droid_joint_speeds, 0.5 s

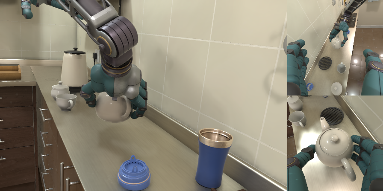R joints -25 90 -70 84 114 83 -44, 841 -64 1005, 28 67 -69, 92 -39 -1, 128, tips 0 -81 232, 37 66 235, 0 75 235, -37 69 235. L joints 28 28 -4 104 55 63 -58, 692 262 1316, 36 -82 -45, -93 -30 -20, 202, tips 0 120 232, 37 -117 234, 0 -117 234, -37 -117 234. Torso joints 313. Camera 519 -858 1266, 46 85 -25, 88 -46 8

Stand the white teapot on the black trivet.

[-0.08, -0.09, -0.02, 0.27, 0.11, -0.06, 0.03, 0.44, 0.000, 0.000, 0.000, 0.000, 0.000, 0.000, 0.000, 0.000, 0.000, 0.000, 0.000, 0.000, 0.00, 0.00, 0.00, 0.00, 0.00, 0.00, 0.00, 0.00, 0.000, 0.000, 0.000, 0.000, 0.000, 0.000, 0.000, 0.000, 0.000, 0.000, 0.000, 0.000, 0.000]
